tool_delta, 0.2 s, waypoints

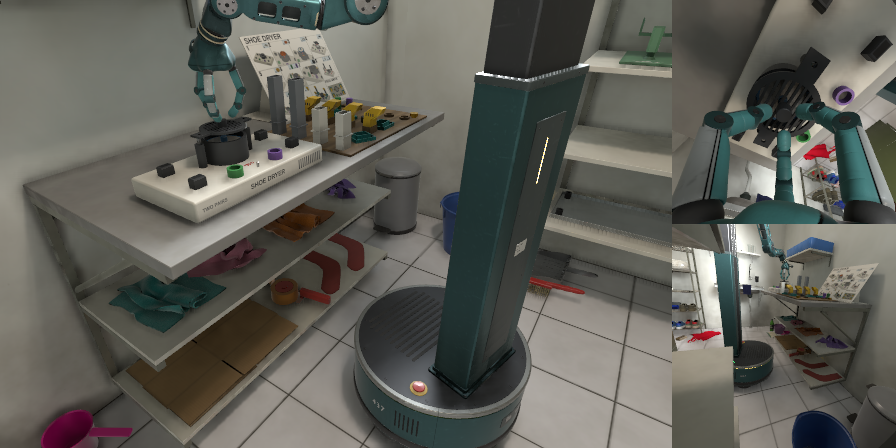R -267 241 926, 0 100 0, 85 0 -53, 33, tips 0 -25 152, 22 12 152, -21 12 152. Base. Camera 1199, -1 50 86, 100 2 0

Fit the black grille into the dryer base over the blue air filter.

R500500507500500500501t500500500i500500500m500500500 B500500500
